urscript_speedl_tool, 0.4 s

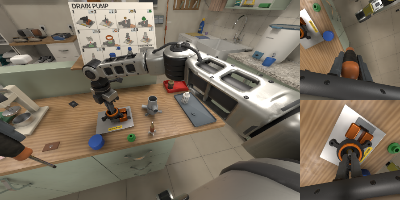R -197 380 331, 0 100 0, 87 0 -49, 7. L -270 185 74, 2 100 -2, -38 -1 -93, 29. Base. Head -20 44. Camera 472, 0 69 72, 100 0 0

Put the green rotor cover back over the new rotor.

speedl(in_tool([-0.001, 0.000, -0.007, 0.00, 0.00, 0.00]), a=5) # right
rq_move(205) # right
speedl(in_tool([0.000, 0.000, 0.000, 0.00, 0.00, 0.00]), a=5) # left
rq_move(255) # left
set_base([0.000, 0.000, 0.000])
set_head([0.00, 0.00])
